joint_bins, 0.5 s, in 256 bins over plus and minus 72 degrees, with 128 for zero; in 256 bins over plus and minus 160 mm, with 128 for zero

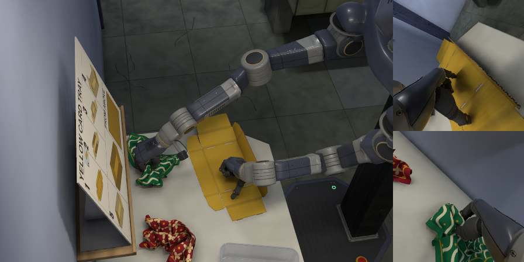R joints -8 76 -84 16 63 -37 26, 759 -15 19, 10 1 -99, 98 15 10, 0, tips 16 36 125, 25 47 125, 6 48 125, -10 43 56, -22 42 51. L joints -50 32 60 95 12 -98 -102, 490 63 12, 37 2 -93, -3 100 0, 71, tips 13 10 122, 17 -108 123, 6 -44 75, -10 -40 67, -22 -39 60. Torso joints 530. Base. Camera 765 977 1484, -11 -61 -79, -99 16 1

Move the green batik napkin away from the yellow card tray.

129 128 127 130 127 128 129 160 124 78 141 132 167 134 129 167 135 128 125 134 128 126 133 128 128 128 128 128 128 128 149 128 128 128 127 130 128 128 128 128 128 128 128 128 128 128 128 128 128 128
